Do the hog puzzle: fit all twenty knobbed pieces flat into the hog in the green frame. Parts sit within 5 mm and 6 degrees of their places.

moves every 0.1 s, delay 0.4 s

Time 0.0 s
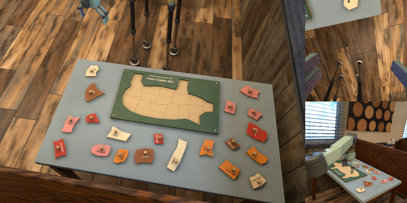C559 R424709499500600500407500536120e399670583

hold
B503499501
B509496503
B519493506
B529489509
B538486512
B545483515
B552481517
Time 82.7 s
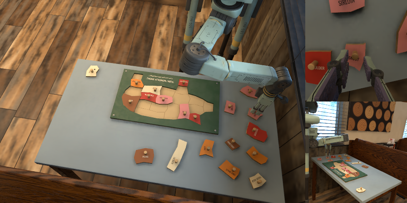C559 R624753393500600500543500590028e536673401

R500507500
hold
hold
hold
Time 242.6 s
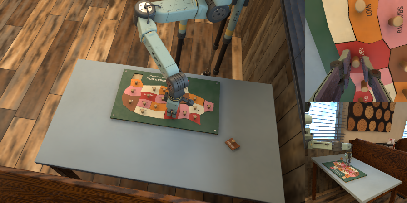C559 R523758391500600500534500594021e489681473

R533494482
R542497477500501500500
R549498474
R552500472
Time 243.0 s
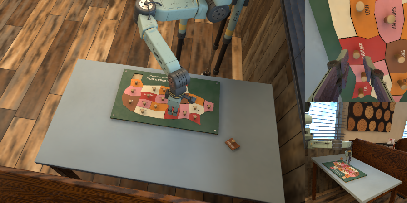C559 R526749389500600500534500594028e490677470

R555500471
R554500471
R554500471
R554501471
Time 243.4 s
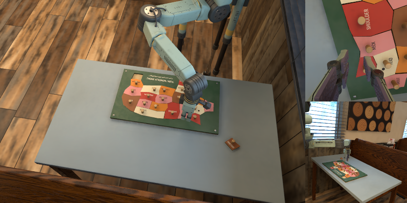C559 R544748379500600500535500594028e499677453

R553501472
R549502474499501500500
R540504479
R532507483
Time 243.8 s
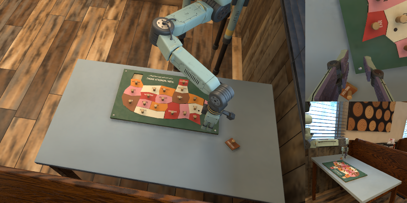C559 R564748368500600501535499594028e509677439

R521507488
R514506492
R506504496
R502502499
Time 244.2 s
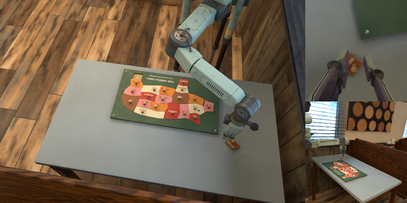C559 R587750357500600501536499593028e529680423

hold
hold
hold
hold
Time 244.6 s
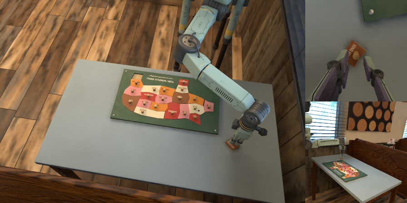C559 R592752354500600500536500593028e532681421

hold
R499499499
hold
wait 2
R501508500
